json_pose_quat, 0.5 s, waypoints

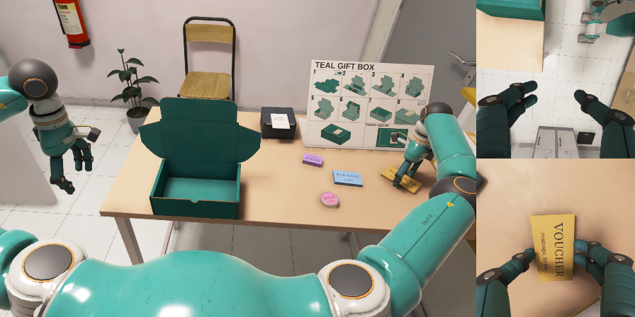R 600 -566 19, 1 -2 -100, 71 -70 2, 55, tips 0 -38 145, 12 34 146, -12 33 146. L 355 321 182, -1 0 -100, -100 -4 1, 54, tips 0 36 146, 12 -35 147, -12 -35 147. Base. Camera -104 -53 667, 75 2 -66, 5 -100 4
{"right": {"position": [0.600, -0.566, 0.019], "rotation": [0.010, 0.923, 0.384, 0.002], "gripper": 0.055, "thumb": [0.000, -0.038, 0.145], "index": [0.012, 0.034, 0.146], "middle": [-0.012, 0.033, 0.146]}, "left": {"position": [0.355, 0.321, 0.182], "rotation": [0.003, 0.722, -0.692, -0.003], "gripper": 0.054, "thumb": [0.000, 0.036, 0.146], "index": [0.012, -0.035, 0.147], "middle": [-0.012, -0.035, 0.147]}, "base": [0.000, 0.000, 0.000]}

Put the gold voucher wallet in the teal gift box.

{"right": {"position": [0.592, -0.519, 0.066], "rotation": [0.024, 0.880, 0.474, 0.009], "gripper": 0.041, "thumb": [0.000, -0.035, 0.145], "index": [0.012, 0.031, 0.146], "middle": [-0.012, 0.031, 0.146]}, "left": {"position": [0.356, 0.321, 0.182], "middle": [-0.012, -0.036, 0.146]}}
